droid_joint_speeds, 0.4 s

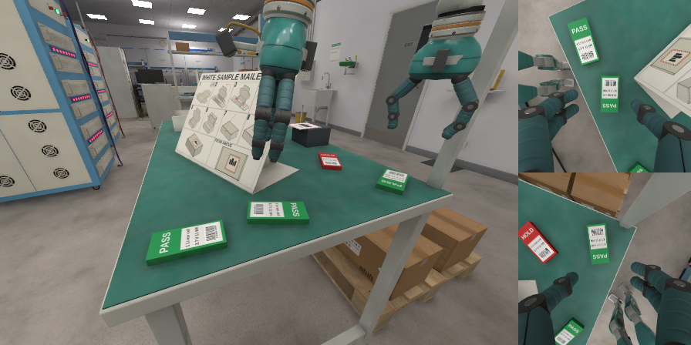R joints 112 65 -107 76 -74 71 -16, 589 -330 159, 9 -9 -99, -70 -71 0, 75, tips 0 -47 146, 12 45 146, -12 45 147. L joints 119 27 -98 77 -70 81 67, 486 -13 158, 0 14 -99, 100 -5 -1, 75, tips 0 47 146, 12 -45 147, -12 -45 147. Torso joints 462. Base. Head 0 26. Camera 199 0 240, 90 0 -43, 0 -100 0

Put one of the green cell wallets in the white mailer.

[-0.25, -0.17, 0.04, -0.39, 0.03, -0.12, -0.31, 0.41, 0.000, 0.000, 0.000, 0.000, 0.000, 0.000, 0.000, 0.000, 0.000, -0.14, -0.39, -0.04, -0.50, -0.03, -0.03, 0.03, 0.41, 0.000, 0.000, 0.000, 0.000, 0.000, 0.000, 0.000, 0.000, 0.000, 0.000, 0.000, 0.000, 0.000, 0.00, 0.00]
